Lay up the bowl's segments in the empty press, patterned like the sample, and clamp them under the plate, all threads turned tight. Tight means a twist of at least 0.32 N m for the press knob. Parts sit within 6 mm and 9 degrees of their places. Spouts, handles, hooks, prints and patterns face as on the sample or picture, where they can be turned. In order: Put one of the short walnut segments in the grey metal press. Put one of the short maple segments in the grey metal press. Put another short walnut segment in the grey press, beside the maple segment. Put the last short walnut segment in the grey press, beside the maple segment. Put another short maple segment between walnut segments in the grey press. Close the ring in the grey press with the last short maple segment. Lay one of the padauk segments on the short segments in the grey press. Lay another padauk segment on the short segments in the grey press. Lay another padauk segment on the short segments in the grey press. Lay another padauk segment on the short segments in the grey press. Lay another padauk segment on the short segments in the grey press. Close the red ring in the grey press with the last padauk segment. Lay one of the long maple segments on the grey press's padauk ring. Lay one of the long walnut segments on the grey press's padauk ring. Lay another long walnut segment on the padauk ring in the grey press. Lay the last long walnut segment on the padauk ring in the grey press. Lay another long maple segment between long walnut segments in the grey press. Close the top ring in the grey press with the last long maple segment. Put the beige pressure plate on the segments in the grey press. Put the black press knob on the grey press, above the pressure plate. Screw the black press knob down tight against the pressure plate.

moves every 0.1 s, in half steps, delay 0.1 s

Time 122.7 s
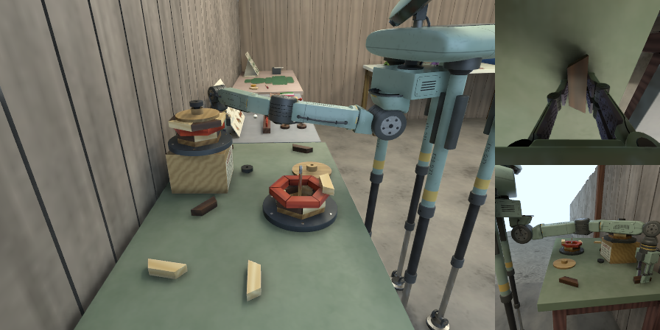C524 R464625584500600500494500600029e527567519

R500460500
R511444484500502500500
R530446458500508500500
R543460433500512500500
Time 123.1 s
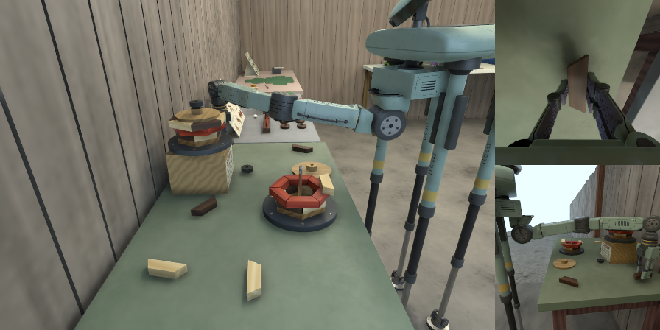C524 R466617581500600500496500600029e527562512

R552470422501512497500
R560474413501514497500
R560478413499514498500
R560480413499514498500
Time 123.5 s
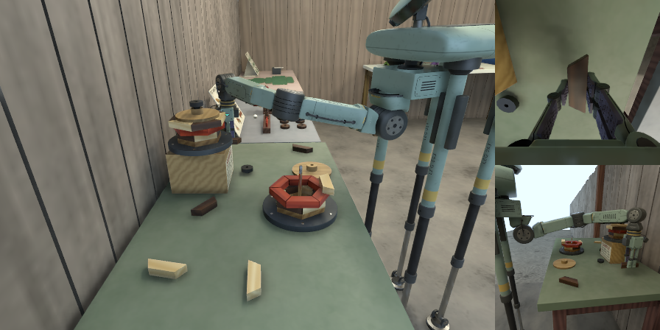C524 R477610564499600500506500600029e531556488

R560482413499514496500
R561482412499514498500
R560484415499514498500
R562484412499514498500
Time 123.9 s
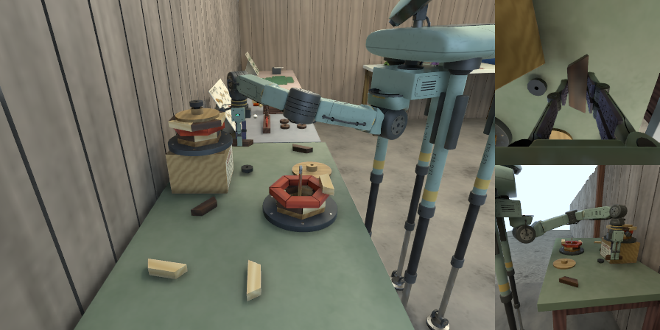C524 R490606546499600500516500599029e540553467

R560486413499514496500
R560486413499514496500
R561486410499514498500
R562486412499514498500
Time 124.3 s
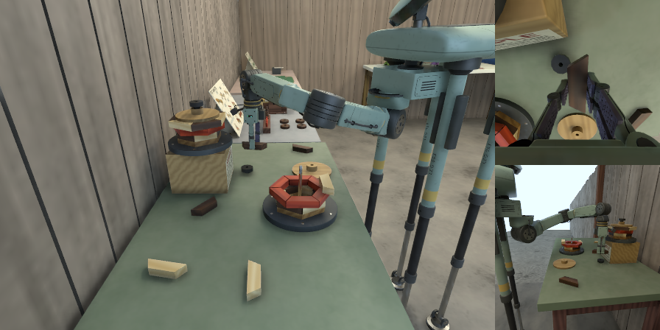C524 R503603527499600500526500597029e554552449

R562488412499514498500
R558488413499514498500
R559488411499514498500
R561490410499514498500
